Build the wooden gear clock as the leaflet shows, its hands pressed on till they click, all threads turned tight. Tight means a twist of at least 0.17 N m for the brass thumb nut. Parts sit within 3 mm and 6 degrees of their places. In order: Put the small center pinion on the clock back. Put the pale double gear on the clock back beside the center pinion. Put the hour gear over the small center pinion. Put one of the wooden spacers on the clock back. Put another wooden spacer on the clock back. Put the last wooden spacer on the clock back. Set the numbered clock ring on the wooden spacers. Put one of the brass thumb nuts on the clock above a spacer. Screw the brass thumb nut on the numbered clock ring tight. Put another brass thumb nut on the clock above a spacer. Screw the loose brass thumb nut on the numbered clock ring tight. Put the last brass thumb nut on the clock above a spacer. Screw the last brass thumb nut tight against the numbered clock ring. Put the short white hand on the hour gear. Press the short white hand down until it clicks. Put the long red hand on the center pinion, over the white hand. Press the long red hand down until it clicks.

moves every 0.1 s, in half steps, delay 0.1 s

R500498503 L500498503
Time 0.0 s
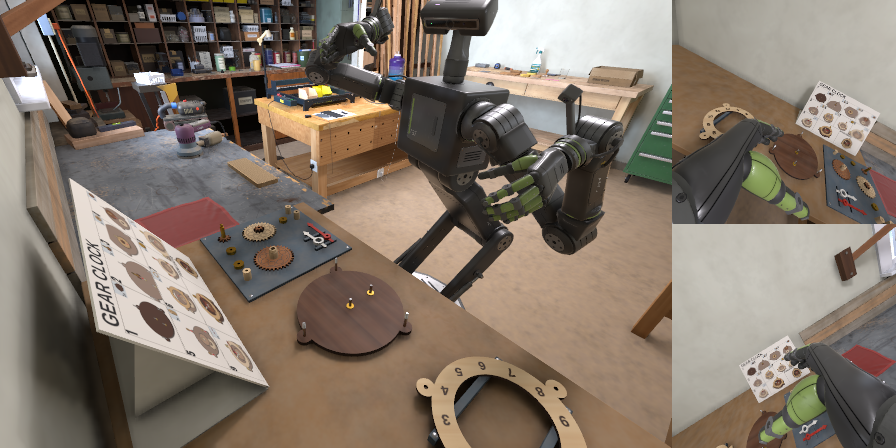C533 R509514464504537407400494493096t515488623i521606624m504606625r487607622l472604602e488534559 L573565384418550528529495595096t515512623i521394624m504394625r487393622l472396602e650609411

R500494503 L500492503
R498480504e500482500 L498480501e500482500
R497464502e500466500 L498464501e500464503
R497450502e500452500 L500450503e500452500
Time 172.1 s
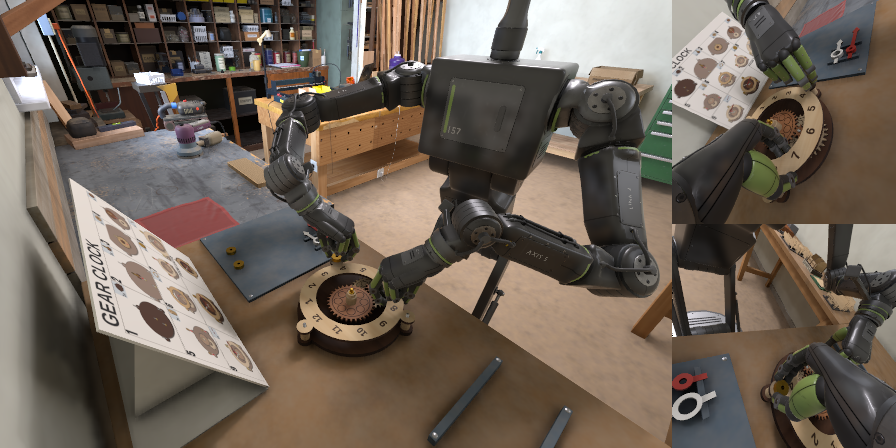C533 R503613391500600500595500470017t515531624i524560625m507565625r490540559l479540554e478552470 L533616362497600499600503494026t515473624i523433625m506432625r490457556l478458551e630592356

R501498502500582500500t502510497l500501498
R504500502500582500500m499495498r499501498l500501498
R504498502500580500500t503512497i498494498m499494498e492474543
R504498502500576500500t503513496i498493497m499493497r500501499l500501499
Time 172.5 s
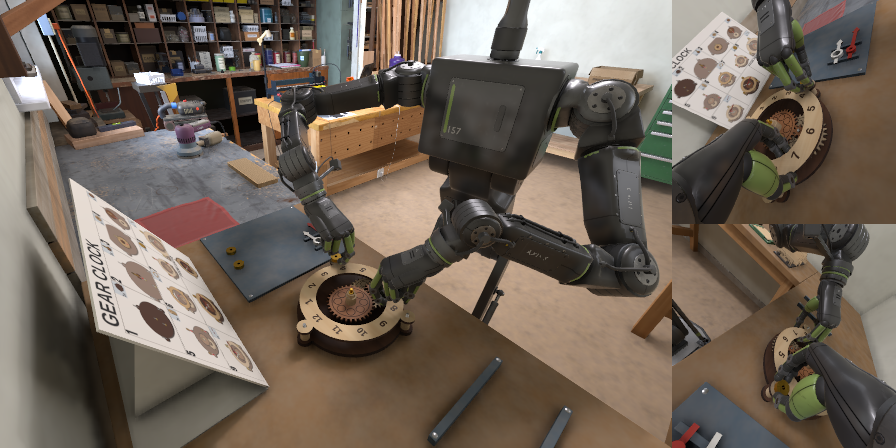C533 R503613391499600500562500421016t514532624i524560625m506566625r490541557l478541551e476548482 L532616362497600499600503495026t515473624i523433625m506432625r490457556l478458551e630592356

R502500503502570499500t503513496r500502499e498492521
R502500503502570499500
R501500502500572500500m500492497
R501498502501574502500
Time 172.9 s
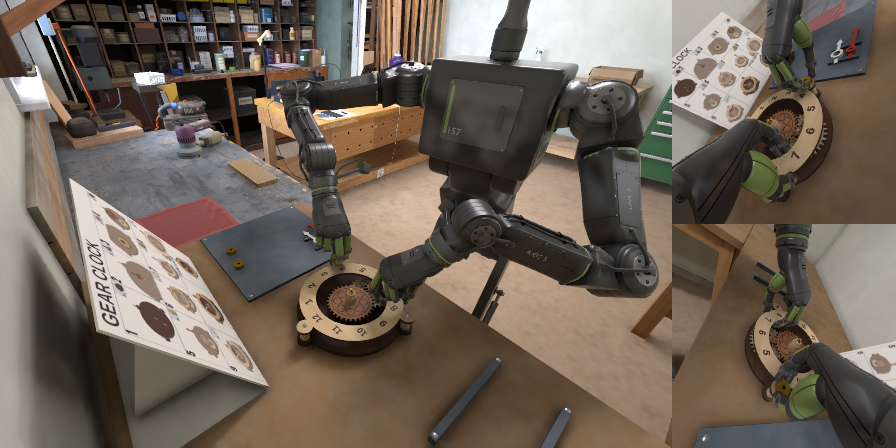C533 R504613391500600500515500401015t515533623i523560625m506566625r490543556l478542551e476548485 L532616362497600499600503495026t515473624i523433625m506432625r490457556l478458551e630592355

R501498502501582502500
R500500500501594502500
R498500501501602502500
R498498501501606502500t501509497i499493498m500493498
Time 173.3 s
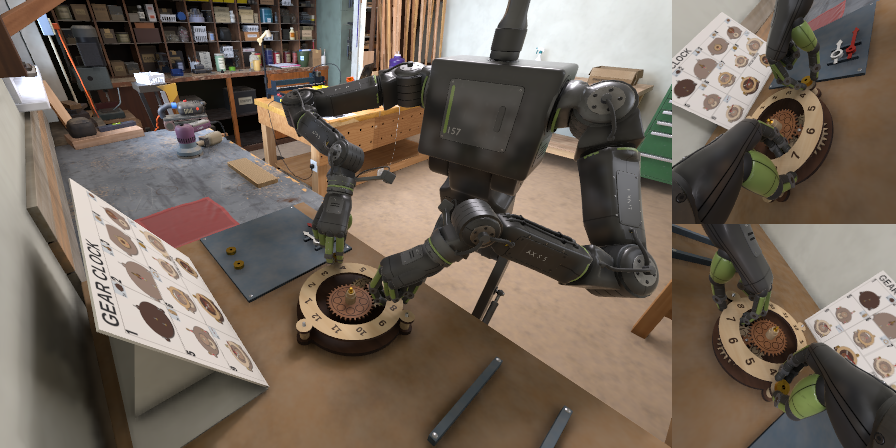C533 R504613391500600500463500407015t516533623i524560625m506566624r490543556l478542551e477554481 L532616362497600499600503494026t515473624i523433625m506432625r490457556l478458551e630592355

R500498500501604502500t500511497i499492498
R500498500501596502500t499509497i499493498m500494498e530530413
R500498503501584502500t499507498i499495498m500495498
R500498503503568500500e523508441
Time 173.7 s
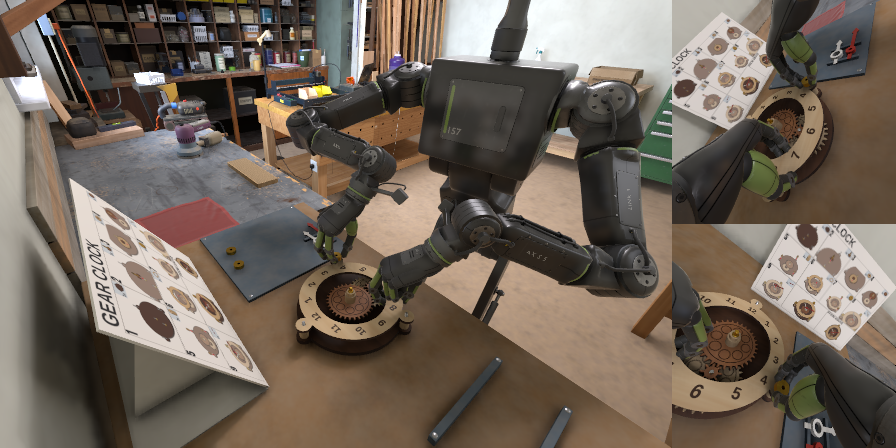C533 R504613390500600499407500464016t516532624i524560625m506565624r490543556l478542551e484564461 L532616362497600500600503494026t515473624i523432625m506432625r490457556l478458551e630592356

R501498504502548499500t500505499i499498499m500498499e514490455
R501498504500528500500t500501500i500500501m500500501
R500498503t500499500i500502500m500502500e500486487
R500500503501498502500t500497500i500504500m500504500e496484495
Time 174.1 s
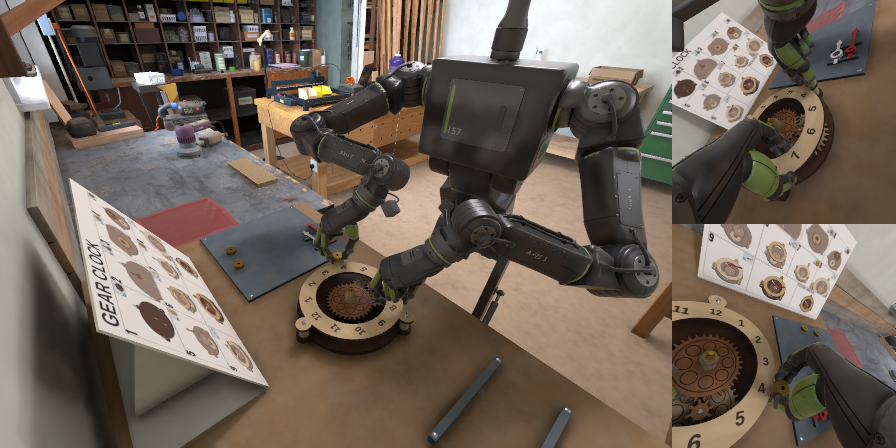C533 R504613390500600500400500494018t516530624i524561626m506566625r490543556l478542551e486562455 L532616362497600500600503494026t514473624i524433625m506432625r490457556l478458551e630592356

R500500503501484502500t500495500i500509500m500506500r500499502l500499501e490482507
R501500502500466500500t500495500i500508500m500502500r500498504l501498503
R502498503499446498500t499496500r500497505l501498506
R502498503499428498500m500499500r500499506l500500504
